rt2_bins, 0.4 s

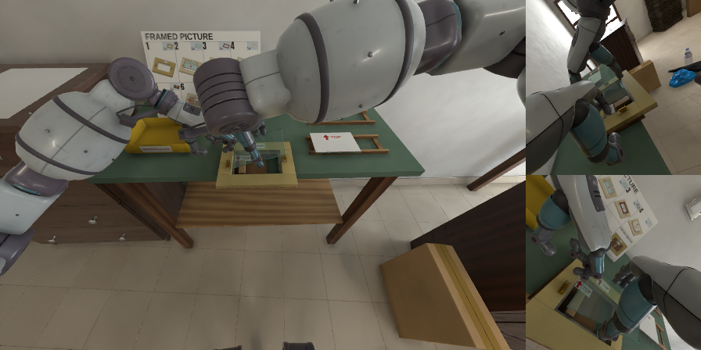R 643 -11 81, 8 -29 -95, 100 -2 9, 96, tips 22 -1 154, 29 116 155, 5 116 154. L 663 120 42, 0 -13 -99, 2 99 -13, 28, tips 24 -25 133, 24 -92 135, 9 -55 93. Base. Camera 257 -3 417, 64 -3 -77, -5 -100 0

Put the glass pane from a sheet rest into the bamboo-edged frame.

0 127 128 127 128 127 128 81 128 128 128 128 128 128 128 128 128 128 128 128 128 128 128 195 128 128 128 128 128 128 128 128 128 128 128 128
